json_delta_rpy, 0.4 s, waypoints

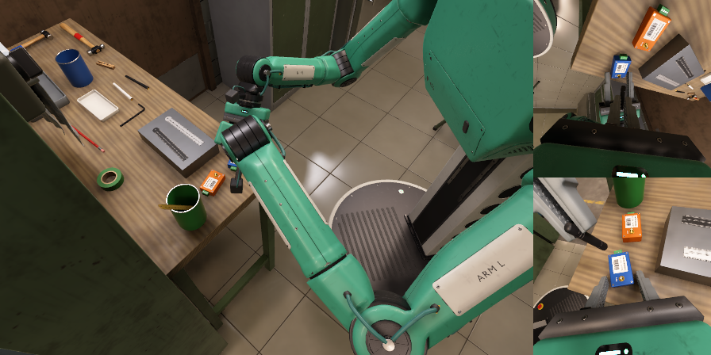R 577 -117 18, 29 58 -76, 89 -45 -1, 52. L 575 -67 114, 4 -65 -76, 88 -33 33, 7. Base. Camera 576 446 722, -6 -55 -83, -99 15 -2

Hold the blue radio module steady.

{"right": {"position": {"x": -0.1, "y": -1.3, "z": 0.5}, "rotation": {"roll": 3.5, "pitch": -1.5, "yaw": -0.1}}, "left": {"position": {"x": 6.5, "y": -31.9, "z": -24.3}, "rotation": {"roll": 2.4, "pitch": 16.9, "yaw": 14.9}, "grip": 0.00}, "base": {"forward": 0.0, "left": -0.1, "turn_left": 0.0}}
